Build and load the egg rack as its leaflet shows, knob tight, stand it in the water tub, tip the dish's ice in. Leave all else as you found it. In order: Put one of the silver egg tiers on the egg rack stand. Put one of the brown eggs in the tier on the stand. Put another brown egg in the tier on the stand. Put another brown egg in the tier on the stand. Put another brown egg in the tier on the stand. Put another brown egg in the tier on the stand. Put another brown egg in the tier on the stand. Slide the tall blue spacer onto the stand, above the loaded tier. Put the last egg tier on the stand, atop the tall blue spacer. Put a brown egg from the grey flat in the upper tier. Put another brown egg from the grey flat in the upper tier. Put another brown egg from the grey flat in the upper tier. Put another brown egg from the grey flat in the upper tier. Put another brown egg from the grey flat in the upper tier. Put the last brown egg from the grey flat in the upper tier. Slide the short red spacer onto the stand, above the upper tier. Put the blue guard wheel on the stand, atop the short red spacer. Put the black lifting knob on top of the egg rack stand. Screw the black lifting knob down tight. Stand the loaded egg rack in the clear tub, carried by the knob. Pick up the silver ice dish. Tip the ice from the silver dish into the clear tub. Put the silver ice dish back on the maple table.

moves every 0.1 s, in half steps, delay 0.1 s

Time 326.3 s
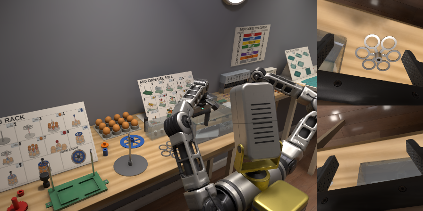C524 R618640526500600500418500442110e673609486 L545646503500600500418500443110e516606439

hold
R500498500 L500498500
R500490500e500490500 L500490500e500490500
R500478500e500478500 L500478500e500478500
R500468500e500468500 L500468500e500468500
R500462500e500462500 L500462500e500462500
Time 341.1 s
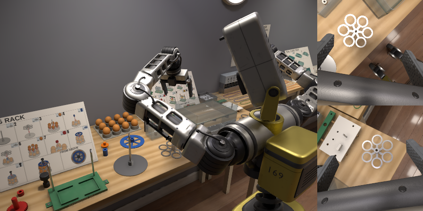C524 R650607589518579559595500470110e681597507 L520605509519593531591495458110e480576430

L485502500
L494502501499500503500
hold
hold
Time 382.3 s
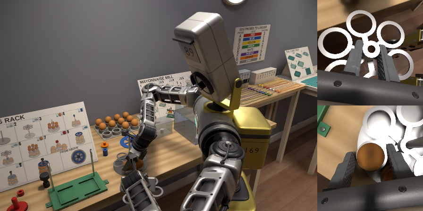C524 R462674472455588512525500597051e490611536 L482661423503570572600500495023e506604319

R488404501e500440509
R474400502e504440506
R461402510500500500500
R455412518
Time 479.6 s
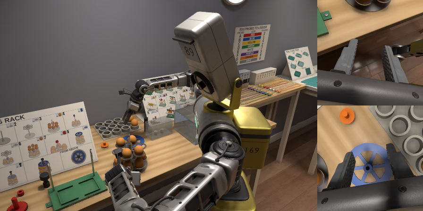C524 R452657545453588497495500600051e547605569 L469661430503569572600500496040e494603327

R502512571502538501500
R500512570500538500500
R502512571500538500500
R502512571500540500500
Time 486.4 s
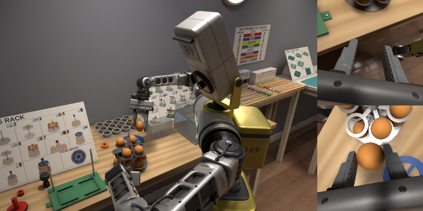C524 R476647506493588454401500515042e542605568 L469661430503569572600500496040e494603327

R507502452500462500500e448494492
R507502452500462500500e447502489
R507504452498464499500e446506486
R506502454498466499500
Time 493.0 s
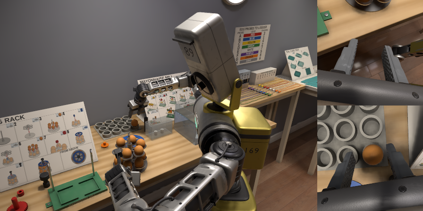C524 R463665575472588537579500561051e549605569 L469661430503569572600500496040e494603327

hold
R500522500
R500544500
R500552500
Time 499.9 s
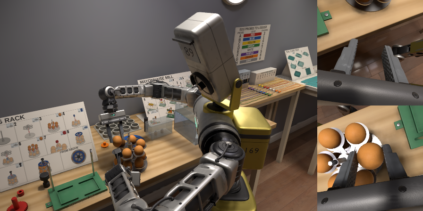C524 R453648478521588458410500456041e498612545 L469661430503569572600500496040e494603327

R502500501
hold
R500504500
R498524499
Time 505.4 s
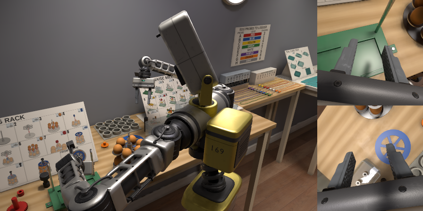C524 R479628535494588453401500512051e549603566 L424661444494569572600500508040e462606343

hold
hold
hold
hold
L470496483494490497500
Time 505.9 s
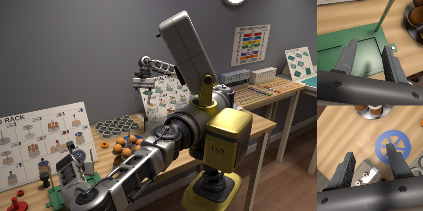C524 R478628535495588453401500512051e549603566 L424661443494569572600500509040e463606343

L440492466489480493500
L425488457487474493500
L421488456485472491500
L419490456483470492500
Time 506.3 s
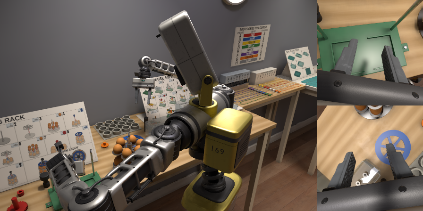C524 R478628535495588453401500512051e549603566 L411659436487575565597496524040e461605344

L418494460483470492500
L418498468483470492500
L421504478483470492500
L423512490483470494500
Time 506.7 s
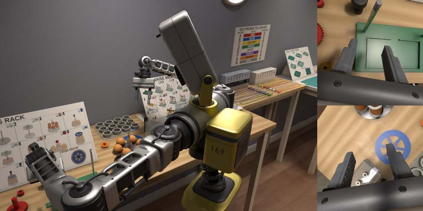C524 R479628535494588453401500512051e549603566 L393658428479583551589494546040e454604350

L424520502483470494500
L425528515485472491500
Re500500502 L424534526485472491500e438490581
L425538532483470492500e441492592
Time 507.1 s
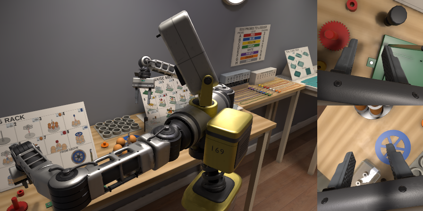C524 R479628535494588454401500512051e549603566 L377663429476590536576495564040e441603364

L427536533483470494500e447498598
L440532528485476495500e457502593
L454524523490482497500e469506575
L475514513494490499500
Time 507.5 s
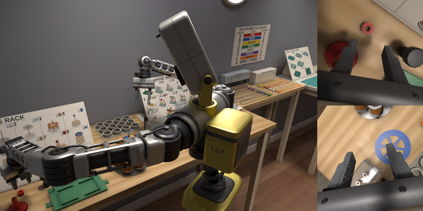C524 R478628535495588453401500512051e549604566 L362670435475595521562499579040e432603383

hold
hold
hold
L494522503
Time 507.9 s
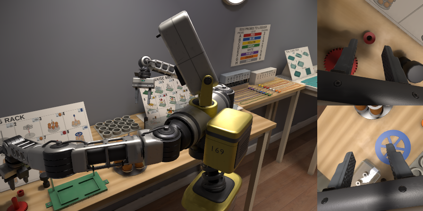C524 R479628535495588453401500512051e549604566 L361671436475595518560500580040e431603385

L489544507
L489550509
L491542509
L493532507
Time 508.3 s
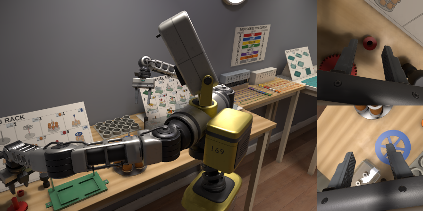C524 R478628535495588453401500512051e549604566 L358680438475595518560500580040e430608391

L494522503
L498512500
L500504500
hold
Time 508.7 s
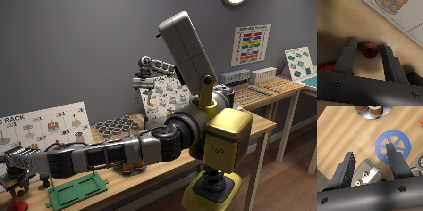C524 R478628535495588453401500512051e549604566 L358684438475595518560500580040e430610392

L500500500500500500460
hold
hold
hold
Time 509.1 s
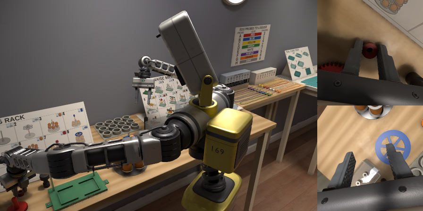C524 R479628535495588453401500512051e549604566 L358684438475595518560500580022e430610392

hold
hold
L502462502
L509426505
L528414515
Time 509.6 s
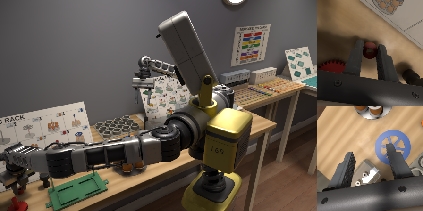C524 R478628535495588453401500512051e549604566 L358676439475595518560500580022e430606390

L551420529
L568428537
L579438542
L587454548e508472481
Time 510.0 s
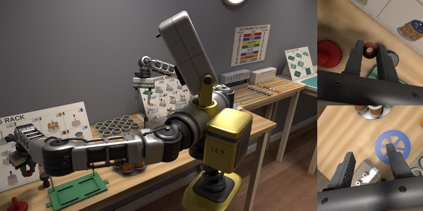C524 R479628535495588453401500512051e549604566 L372660446475595518560500580022e432598382

L593466549e507476487
L595472549e504482496
L597474549e500486504
L599476550500502498500e499486508
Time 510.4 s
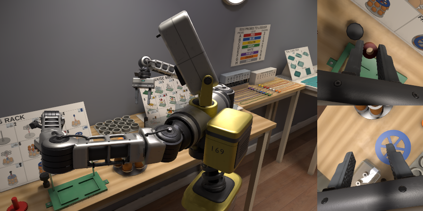C524 R479628535495588453401500512051e549604566 L393653457475595518560500580022e433594380

L599476550e496484519
L597476551e495478527
L595476549e493476535
L597476549e492478545
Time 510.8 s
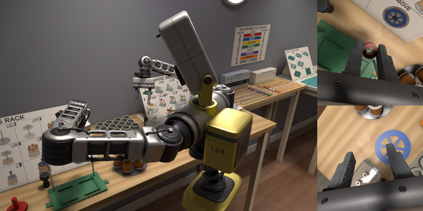C524 R479628535495588453401500512051e549604566 L414648468475595518560500580022e432589386

L597476551e493474551
L597476551e494474559
L597476549e499470566
L597476549500502500500e503466572
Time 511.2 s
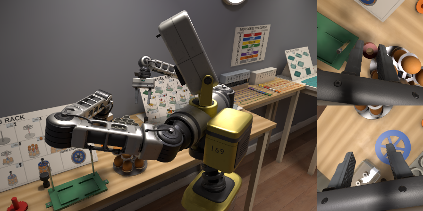C524 R478628535495588453401500512051e549604566 L436642479475595518560500580022e431583399

L595476549
L582480540
L561484530
L534492517
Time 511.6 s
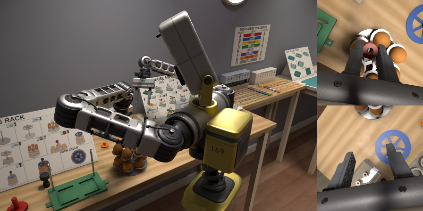C524 R479628535495588453401500512051e549604566 L453638487475595519561500579022e433577414

hold
hold
L498500500
hold
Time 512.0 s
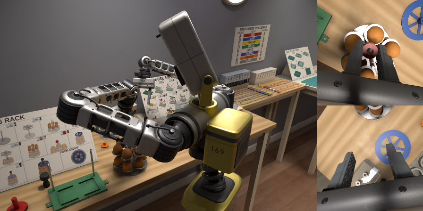C524 R479628535495588453401500512051e549604566 L455638488475595519561500579022e434577415

hold
L527502493
L553504487
L549508489
L529514493
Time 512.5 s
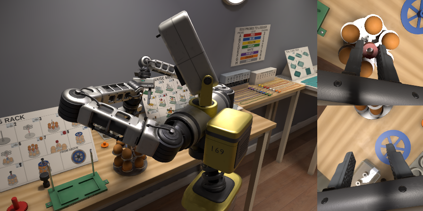C524 R479628535494588453401500512051e549604566 L463639486475595519561500579022e435576418

L512524497
L502528500
L500518500
hold
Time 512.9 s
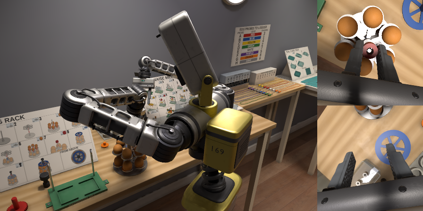C524 R478628535495588453401500512051e549604566 L464643486475595519561500579022e434578420

hold
hold
L500504498
L500508498
L500510498
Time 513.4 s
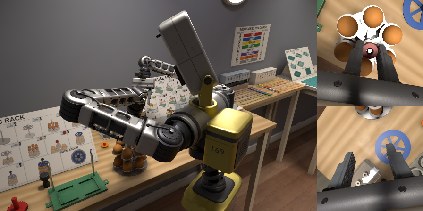C524 R479628535495588453401500512051e549604566 L464644486475595519561500579022e434579420

L500510500e500498500
hold
hold
hold
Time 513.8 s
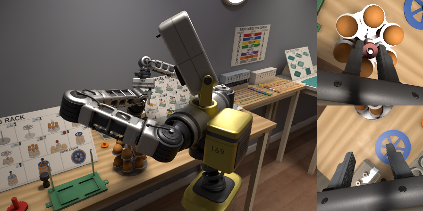C524 R478628535495588453401500512051e549604566 L464645486476595519561500579022e434578420

L502522500
L500542500
L500542500
L500528500
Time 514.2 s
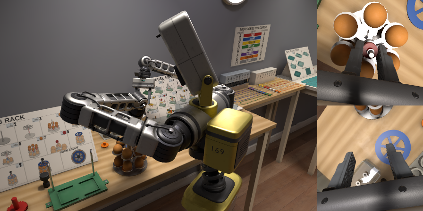C524 R478628535495588453401500512051e549604566 L464652486475595518561500579022e433582422

L502514500
L500504500500500500518
hold
hold
